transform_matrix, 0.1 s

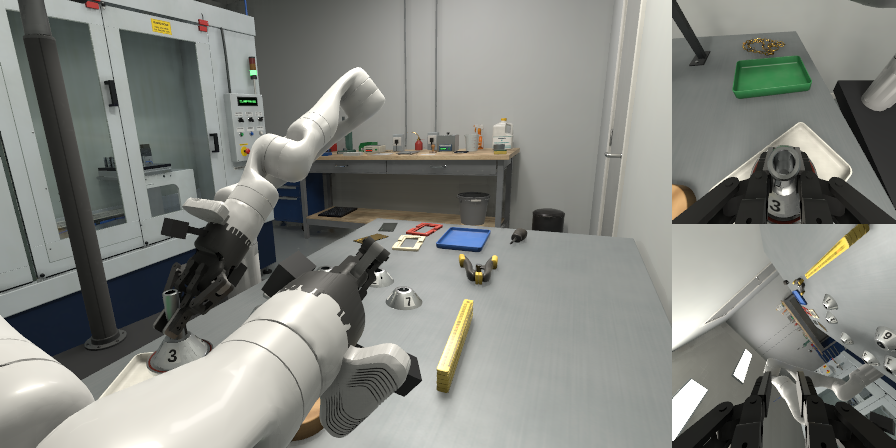R 683 28 209, -30 95 -1, -59 -19 -78, 28. L 412 -54 111, 0 -76 -65, -100 0 0, 20. Camera 922 -301 365, -62 75 -25, 78 62 -5
right matrix: 0.749 -0.591 -0.299 0.683 0.229 -0.193 0.954 0.028 -0.622 -0.783 -0.009 0.209; gripper: 0.028
left matrix: -0.003 -1.000 0.002 0.412 -0.649 0.000 -0.761 -0.054 0.761 -0.003 -0.649 0.111; gripper: 0.020

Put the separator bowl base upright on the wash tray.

right matrix: 0.749 -0.591 -0.299 0.683 0.229 -0.193 0.954 0.028 -0.621 -0.783 -0.009 0.209
left matrix: -0.003 -1.000 0.002 0.412 -0.649 0.000 -0.761 -0.053 0.761 -0.003 -0.649 0.099; gripper: 0.000
